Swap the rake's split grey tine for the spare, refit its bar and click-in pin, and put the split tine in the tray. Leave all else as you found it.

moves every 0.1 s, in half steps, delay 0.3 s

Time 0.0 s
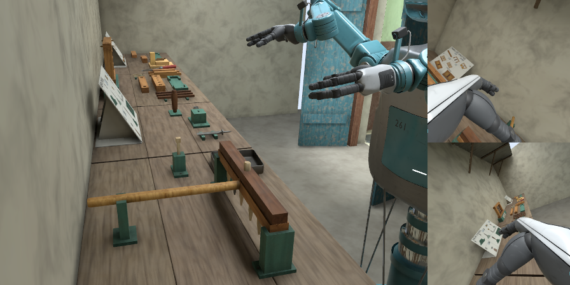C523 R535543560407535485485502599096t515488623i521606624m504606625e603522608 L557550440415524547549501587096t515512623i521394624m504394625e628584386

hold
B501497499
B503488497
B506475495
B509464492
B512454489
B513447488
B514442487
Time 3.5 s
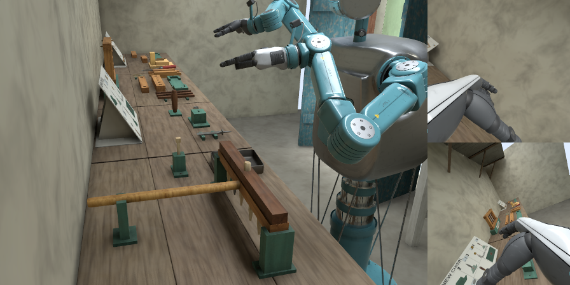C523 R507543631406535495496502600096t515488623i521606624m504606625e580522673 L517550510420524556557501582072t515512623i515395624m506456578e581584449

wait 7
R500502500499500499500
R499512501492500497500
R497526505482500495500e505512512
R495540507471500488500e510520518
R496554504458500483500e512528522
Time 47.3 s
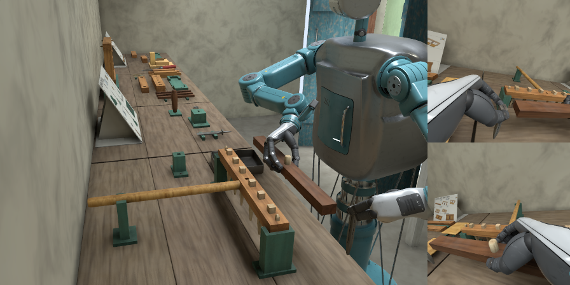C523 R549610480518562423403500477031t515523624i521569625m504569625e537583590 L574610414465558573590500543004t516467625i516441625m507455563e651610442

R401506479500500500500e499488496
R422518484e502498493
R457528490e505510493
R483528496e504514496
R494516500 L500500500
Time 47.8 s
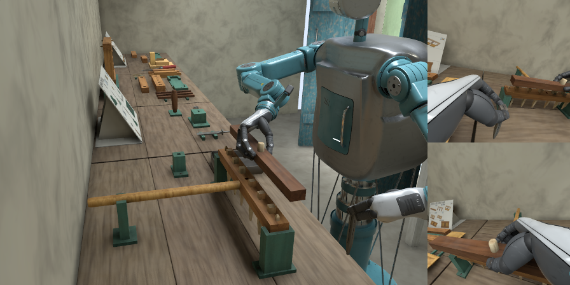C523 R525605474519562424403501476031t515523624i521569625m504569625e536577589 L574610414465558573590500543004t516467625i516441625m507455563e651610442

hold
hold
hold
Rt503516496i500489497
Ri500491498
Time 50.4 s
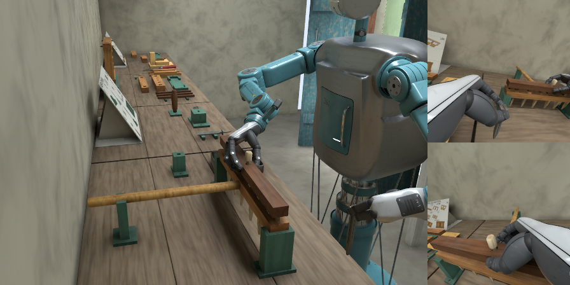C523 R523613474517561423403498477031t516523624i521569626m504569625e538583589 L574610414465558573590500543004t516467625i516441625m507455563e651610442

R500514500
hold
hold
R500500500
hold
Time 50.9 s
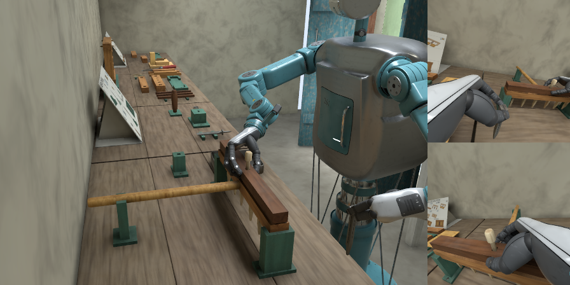C523 R523617474517561423403498477031t516523624i521569626m504569625e538586589 L574610414465558573590500543004t516467625i516441625m507455563e651610442

hold
Rt501508498i500495499m500497499
Rt499500500i500499500m500499500
R500498500t500499500i500501500m500501500
Rt500499500i500502500m500502500
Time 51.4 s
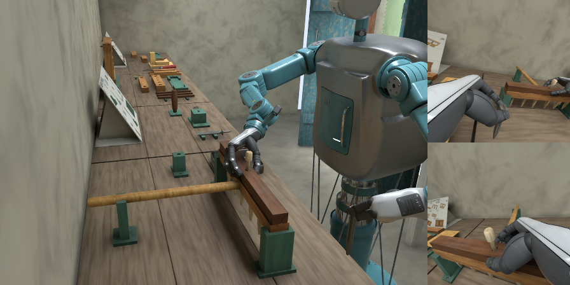C523 R523617474517561423403498477032t516522624i521569626m504569625e538586589 L574610414465558573590500543004t516467625i516441625m507455563e651610442

Rt500499500i500503500m500503500
R500498500t500498500i500503500m500503500
R500484500t500492500i500509500m500508500
R500464500503500500500t500489500i500511500m500511500e490468498
R500440500t500492500e487450498
R501422499504500499500e487442498
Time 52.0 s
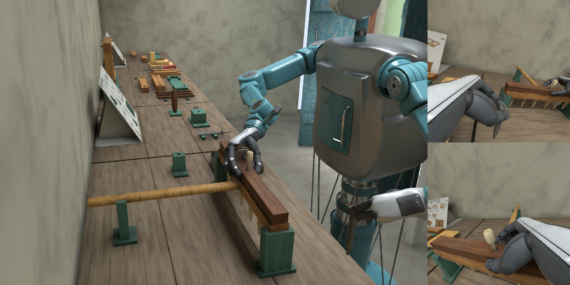C523 R523614474517561423403498477045t515516625i521576626m504576626e538585589 L574610414465558573590500543004t516467625i516441625m507455563e651610442

R506414500504500499500e489438497
R511420501504500499500
R527448503
R541482504503500500500
R542502502
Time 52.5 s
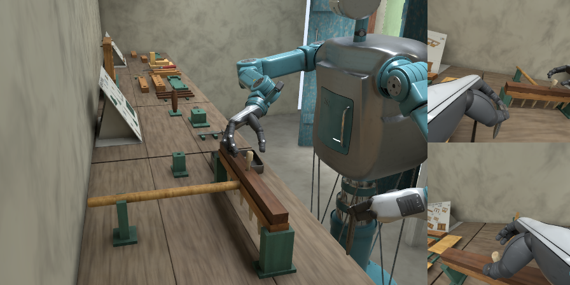C523 R524596474517564425403499477057t515511624i521583626m504583626e535571588 L574610414465558573590500543004t516467625i516441625m507455563e651610442

R534506502
R520504501
R508502500
hold
hold
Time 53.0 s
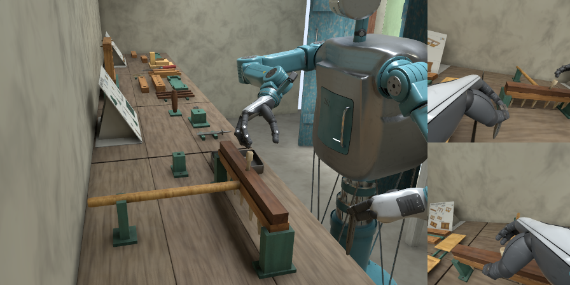C523 R533595475517564426403500477057t515510624i521583626m504583626e536571588 L574610414465558573590500543004t516467625i516441625m507455563e651610441

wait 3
R503508500
R505516503 Lt499489497
R504516502
R500512500e500500500
R499510499
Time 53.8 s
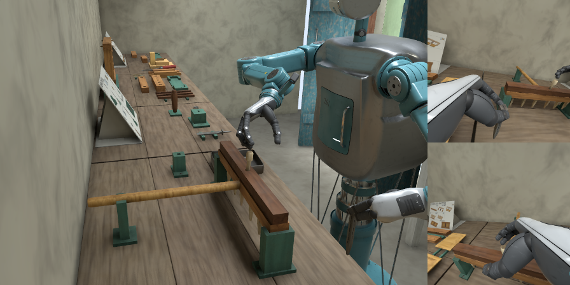C523 R534596475518564426403500477057t515510624i521583626m504583626e536572588 L574610414465558573590500543004t515467625i516441625m507455563e651610441

R497510500
R496512501 Lt502488497
R496512501
R496514501m499501500
R496514501
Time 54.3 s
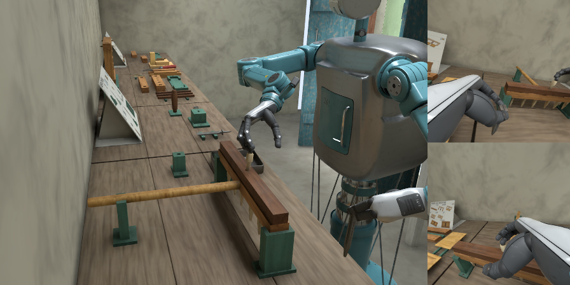C523 R534599475517564425403499477057t515510624i521583626m505582625e536572588 L574610414465558573590500543004t514467625i516441625m507455563e651610442

R497516503m499501500
R497518503
R497522503m498502501
R497526503m497503501
hold
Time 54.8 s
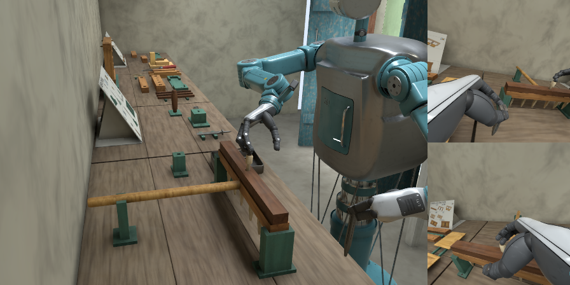C523 R533600475517564425403498477057t515510624i521583626m506581624e536574588 L574610414465558573590500543004t514467625i516441625m507455563e651610442

hold
R496522501503502495500m496503502
R496520501
Rm496504503
Rm495504503
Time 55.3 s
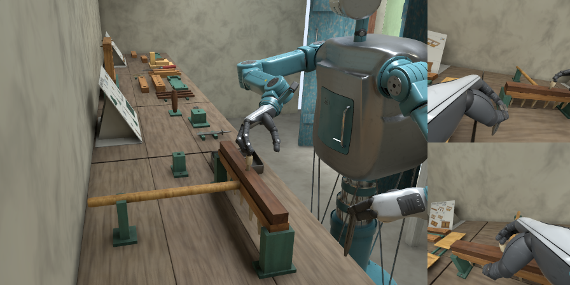C523 R533601475516563424403497477057t515510624i521583626m507582624e536575589 L574610414465558573590500543004t514467625i516441625m507455563e651610442

hold
R496510498m495502501
Lt503488496i502510497
R499508499m497502500
R503508500
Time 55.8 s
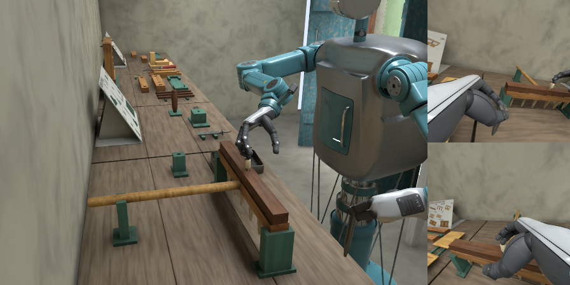C523 R533602475517564425403499477058t515510624i521583626m504584626e536576589 L574610414465558573590500543004t514467625i516441625m507455563e651610441

R503508503
R501506504m499501500
R497506505
R494506503m499500499
R493506501m500500499
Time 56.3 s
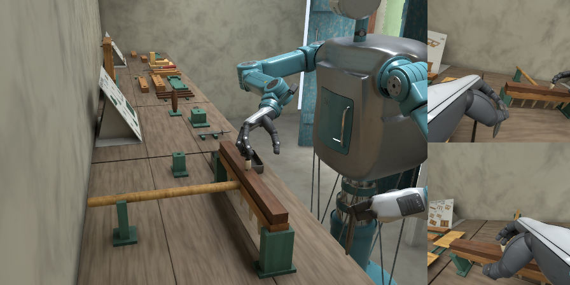C523 R533603475517564425403499477058t515510624i521583626m502584626e536576589 L574610414465558573590500543004t516466624i516440626m507455563e651610441

R496506498
R500504500
hold
hold
R500504500m500500501
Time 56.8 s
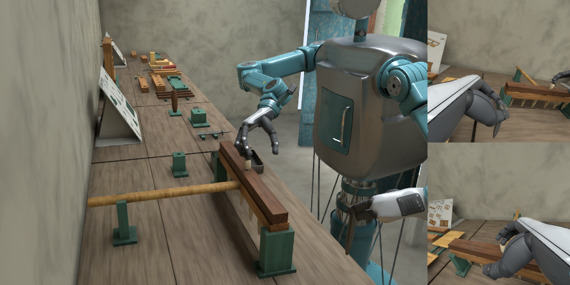C523 R533603475517564425403499477058t515510624i521583626m503584625e536576589 L574610414465558573590500543004t516466624i516440626m507455563e651610441

hold
hold
hold
R500510500
R501516499
R501522499e501504499
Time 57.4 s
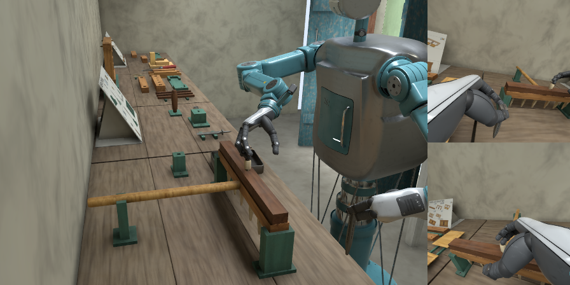C523 R533603475517564425403499477058t515510624i521583626m504583625e536576589 L574610414465558573590500543004t516466624i516440626m507455563e651610442

R501522499m499501500
hold
R501514499
hold
hold
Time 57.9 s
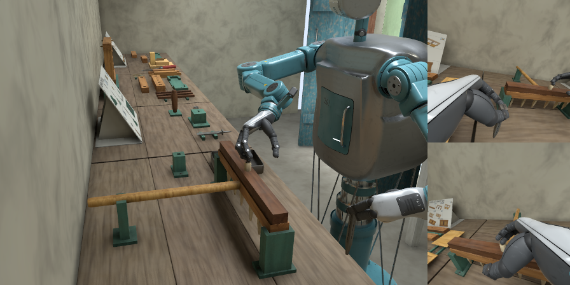C523 R533605475517564425403498477058t515510624i521583626m505583625e536577589 L574610414465558573590500543004t516466624i516440626m507455563e651610442

R499500499t500506500i500495500m498495501
R493488498t500511500i500489500m499490501
R470490497t500512500i500489500m499489501
R451496493t500503500i500499500m500496500
R452514494t500504499i500496499m500499499
R469528495t499500500i500496500m500497500e501508499
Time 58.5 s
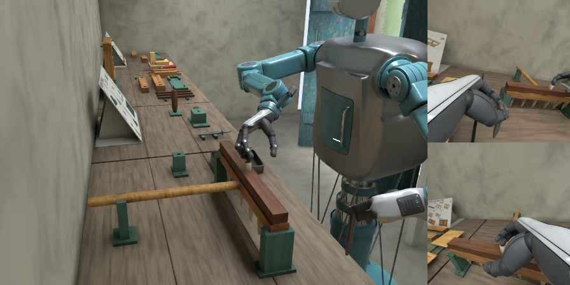C523 R529604475517564425403500477038t515520625i521573626m504574626e536576588 L574610414465558573590500543004t516466624i516440626m507455563e651610442

R486534499t500503500m500495500e503512500
R496526501t500503500i500497500
R500516500t500506499i500496499m500499499
Rt500501500i500499500m500499500
Rt500502500i500498500m500499500
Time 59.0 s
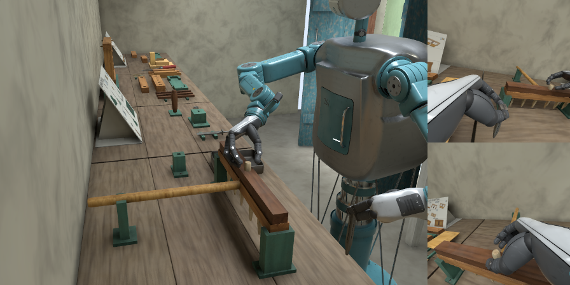C523 R523610474518564425403500477032t515523624i521569626m504570625e537578588 L574610414465558573590500543004t516466624i516440626m507455563e651610441

Rt501506499i500496499m500497500
R501500501t500500501i500501500m500499500
Rt500498500
hold
Rt500505500i500496500m500496500
Rt500504500
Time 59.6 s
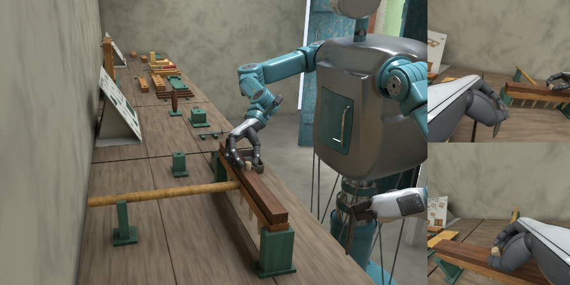C523 R523610474517564425403500477025t516527624i521566625m504568625e537578588 L574610414465558573590500543004t516466624i516440626m507455563e651610442

Rt500504500i500495500m500495500
Rt500504500i500495500m500495500
Ri500495500m500496500
Rt500504500i500495500m500495500
Rt500499500i500499500m499500500
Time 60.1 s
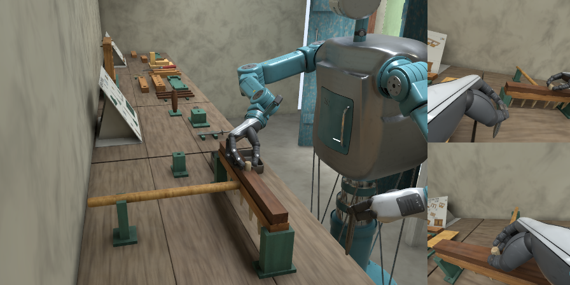C523 R523610474517564425403500477019t515529624i521563625m504564625e537578588 L574610414465558573590500543004t516466624i516440626m507455563e651610442

Rt500504499i499497499m500499499
Rt500508498i499495498m500498499
Rt501511497i499493498m500497499
R500500500t501509497i500494498
Rt501508498m500496499
R500498500t500506498m500497499
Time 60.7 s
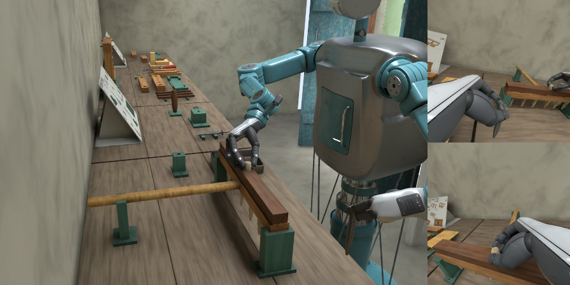C523 R523610474517564425403500477013t515532624i521560625m504561625e537578588 L574610414465558573590500543004t516466624i516440626m507455563e651610442

hold
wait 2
R500500500t501505499i500497499m500498499 L493486517499502499500
R500502500t500502500i500499500m500499500 L487470533499504499500
Rt500499500i500501500m500501500 L479452551497508500500
Rt500499500i500501500m500502500 L472442565499510501500
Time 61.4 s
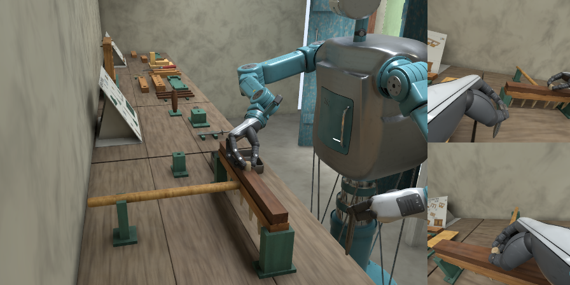C523 R523610474517564425403500477013t515532624i521559625m504560625e537578588 L573609415466559573591500543004t516466624i516440626m507455563e651610442

Rt500498500i500502500m500503500 L469436576499512501500
R499498501t500497500i500503500m500503500 L468436582499512501500
R498482507t500494500i500507500m500507501 L467436583497514500500
R496462517t500489500i500512500m500513500 L465438584497514500500
R494440535t500485500i500516500m500515500e481462533 L465442587499514501500
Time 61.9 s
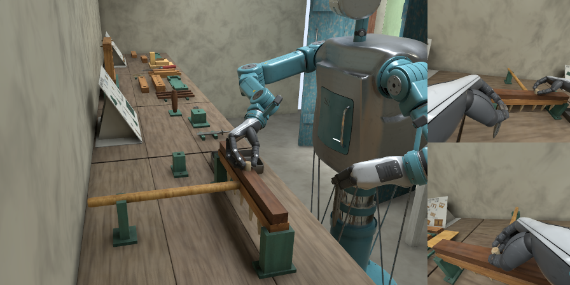C523 R523610474517564425403500477017t515530624i521561626m504562625e537578588 L567596430472560575594501535004t516466624i516440626m507455563e649608439

R491428553500502500500t500482500i500518500m500516500e477454550 L465446590499514501500
R491446577500504500500t500481500i500518500m500517500e479470572 L462452593499514501500
R493474595497506500500t500482500i500517500m500517500e482490591 L462460596499514501500
R493494606497508500500t500489500e489504601 L462474598497516500500
R492502609499508499500e497508605 L459486601497516500500
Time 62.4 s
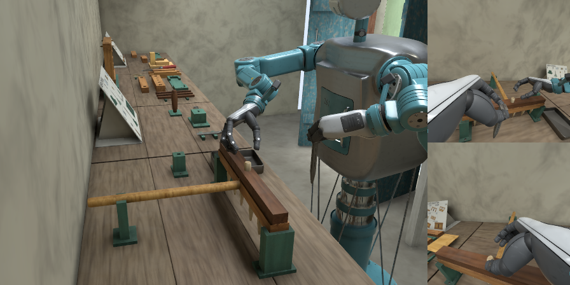C523 R522597483516564425402500478054t515512624i522581626m504581625e532571599 L558580453481563576597501523004t516466624i516440626m507455563e642600432

R494506610499508499500e505510605 L459494601499516501500
R494506610497508500500e512508607 L460498603499516501500t502490497i501511496e429484496
R491506610497508500500e521504607 L459500604499516501500e409504509
R490506608499508499500e529502608 L457498605499516501500e395514524
R487508608499508499500e538500608 L457498605499516501500
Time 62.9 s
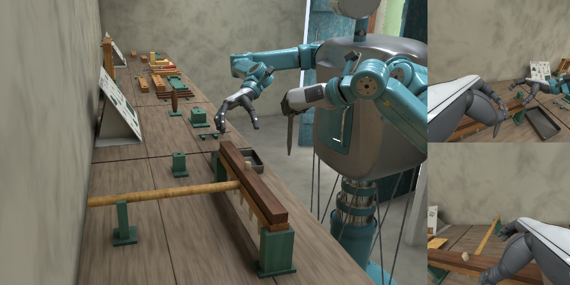C523 R520596511511562423401499486082t515498624i522595626m504595625e532572627 L549576480493565576600501508004t516466624i516440626m507455563e629589427

R487506608497508500500e546496606 L460500605496516501500
R484508608497508500500e555494604 L460502605496516501500
R481506608499508499500e564490599 L460502605497518500500
R480506607499508499500e570486590 L459504604497518500500
R478506605497506500500 L460508603496516501500
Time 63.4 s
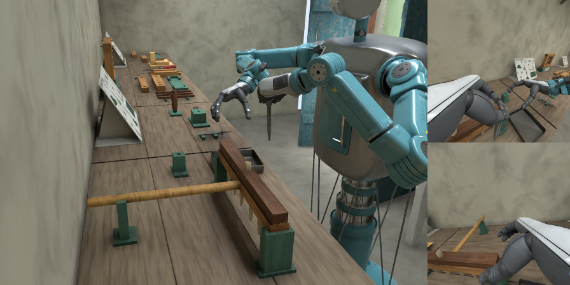C523 R516597540504560420400499494082t515498624i522595626m504595625e543572655 L538576507505567574600501493004t517467624i516441625m507455563e601592436

R481508605497506500500 L462510604497516503500
R485506607499508499500 L462512604499516501500
R495504609499508499500 L462522601497516500500
R501502609497508500500 L464538591496516501500
R508502608497508500500 L472562573499512501500
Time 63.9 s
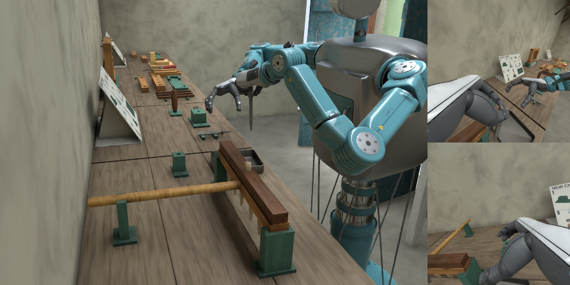C523 R511599568499559419400499500082t515498624i522595626m504596625e563568677 L528578535517569570597500477004t517467624i516441625m507455563e579592455

R512502607497508500500 L480586553499508501500
R515502601497508500500 L488600529500504500500
R516502593499508499500 L494596514t500489497
R514502573499506499500e563478508 L497578503
R510500550 L499552499
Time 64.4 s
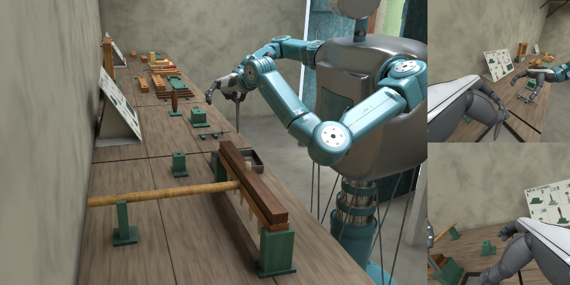C523 R512599599492556418400500509082t515498624i522595626m504596625e590561688 L521596555525571566594499465004t517467624i516441625m507455563e575598468

R506500524 L499528499
R501502507500500500500 L500510500
R500502500
hold
hold
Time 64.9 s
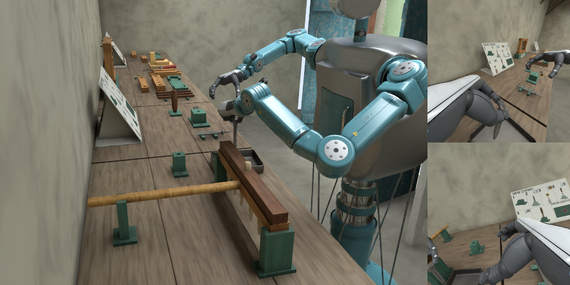C523 R515599611490556417401500512082t515498624i522595626m504596625e600557690 L520608556525571566594499465004t516467624i516441625m507455563e579605468

hold
hold
L499518499494502503500
L499538496488502505500
L499554493483502508500
L499558493481502509500
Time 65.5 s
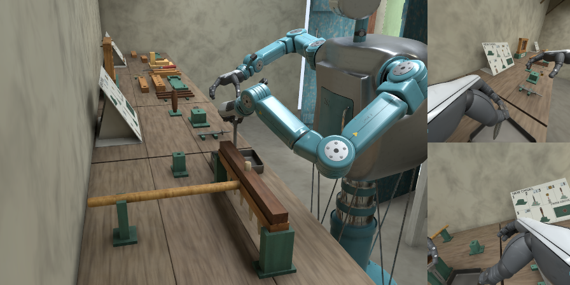C523 R515600611490556417401500512082t515498624i522595626m504596625e600557690 L520611555524573564594500465004t516467624i516441625m507455563e579605468

L502552496485502508500
L508542503491500502500
L514532522494500503500
L519530542494500503500
L521532551494500503500t499489497
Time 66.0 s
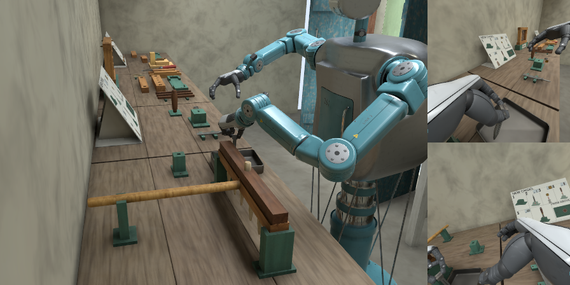C523 R515600611490556417401500512082t515498624i522595626m504596625e600557690 L521623554521581555593500464004t516467624i516441625m507455563e581607468

L520538549494500503500
L517544543496500501500
L516550539496500501500
L514554533494500503500
L511556528494500503500
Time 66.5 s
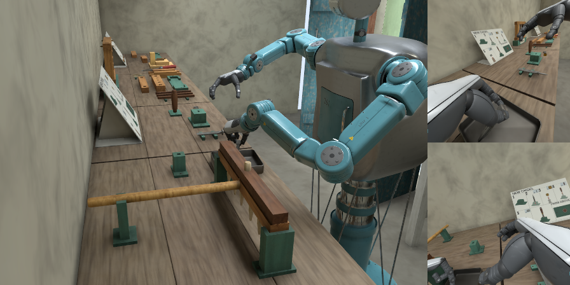C523 R515600611490556418401500512082t515498624i522595626m504596625e600557690 L526633566520584551593500464004t515467625i516441625m507455563e582612476

L507550520
L506544513497500503500
L503534506t503489497e505506506
L501526504499500501500
L500514503
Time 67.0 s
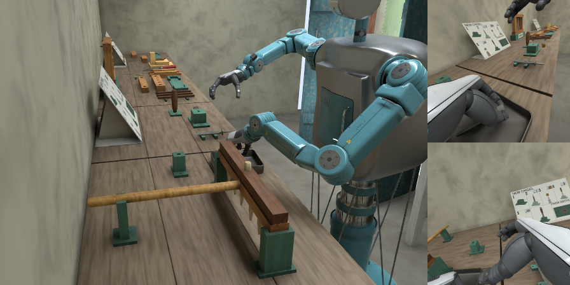C523 R515600611490556418401500512082t515498624i522595626m504596625e600557690 L528647572518586547593500463004t514467625i516441625m507455563e584617482

R500500500
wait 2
L500502500t501494499i501505499
Lt500499500i500501500
Lt500501500i500499500
Lt500502500i500499500
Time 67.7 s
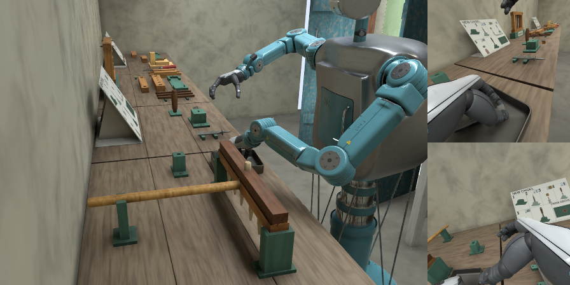C523 R515600611490556417401500512082t515498624i522595626m504596625e600557690 L528650573518587546593501463004t515467625i516441625m507455563e585618482

Lt500503500i500498500
L501498499t500504500i500498500
L500482497t499510500i499491499m500502503
L497462497t500514499i500487499m500501504
L496434493501500499500t500516500i500483500m500501508
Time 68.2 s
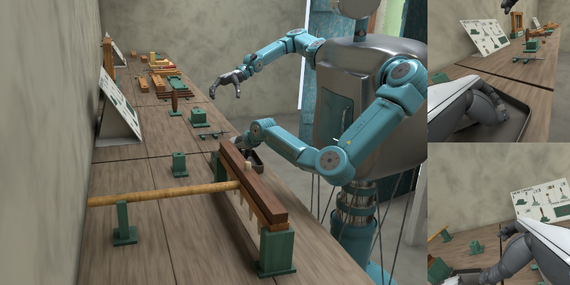C523 R515600611490556417401500512082t515498624i522595626m504596625e600557690 L528650573518587547593500463007t515469625i516438626m507455563e585618482

L496414487506500497500t500516500i500483500m500501507
L490406474512500495500t500516500i500484500m500500506
L486406464519500491500i500489500m500500504
L483406457528500489500
L481410455530500489500
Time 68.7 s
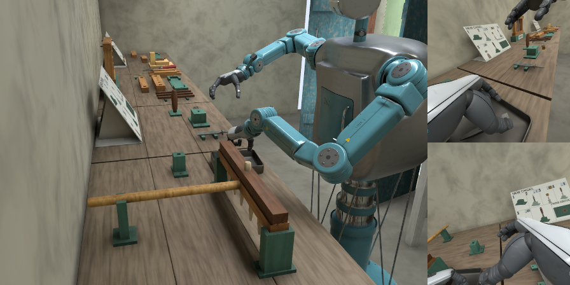C523 R515600611490556417401500512082t515498624i522595626m504596625e600557690 L527632569519584550593500464040t515491625i515415625m507457572e581613479

L483414457528500489500
L484420461526502490500e494478473
L486438469522502491500
L491460478515500492500
L495480488
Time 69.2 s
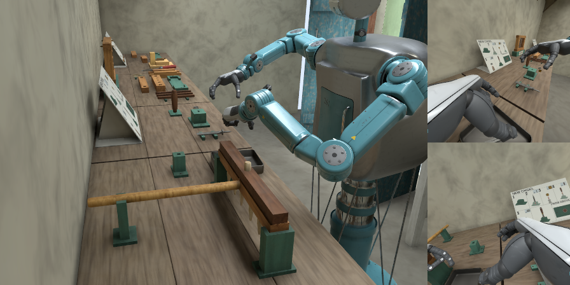C523 R515600611490556417401500512082t515498624i522595626m504596625e600557690 L524610560526569567593500464050t515498624i515409626m507457574e580607470

hold
hold
hold
hold
hold
